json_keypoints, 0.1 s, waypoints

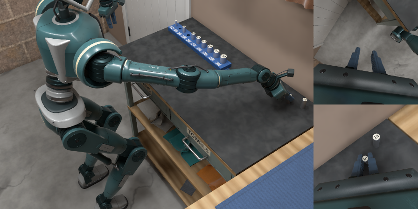R 700 -572 838, 64 -30 -71, -43 -90 0, 13. L 350 335 865, 10 0 -100, -86 -51 -8, 30. Base. Camera -279 -1203 1884, 34 62 -71, 84 -54 -6
{"right": {"points": [623.9, -535.7, 922.9, 707.5, -557.2, 838.0, 693.4, -586.9, 837.9]}, "left": {"points": [338.1, 335.6, 984.9, 328.4, 322.6, 863.4, 371.2, 348.2, 867.5]}, "base": [0.0, 0.0, 0.000]}

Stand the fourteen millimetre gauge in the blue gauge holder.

{"right": {"points": [622.7, -535.7, 930.7, 704.0, -562.3, 845.9, 695.5, -580.5, 845.9]}, "left": {"points": [337.1, 335.2, 985.0, 328.1, 322.7, 863.4, 371.0, 347.9, 867.9]}, "base": [-0.8, -0.1, 0.000]}
